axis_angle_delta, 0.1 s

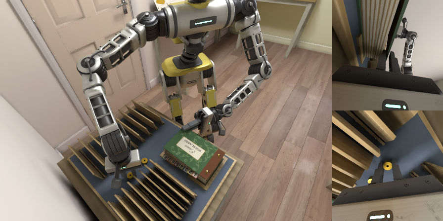R 486 -435 27, 0 -1 -100, -4 -100 1, 23. L 386 -181 72, 22 -97 2, 6 4 100, 10. Base. Camera 804 -340 642, -69 14 -71, 28 96 -7

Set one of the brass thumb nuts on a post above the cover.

right position: 0.0 0.0 0.3; gripper: 0.0
left position: -0.2 -0.1 0.0; rotation: -0.25 -0.97 0.00 0.1; gripper: 1.8
base: 0.0 0.0 0.0
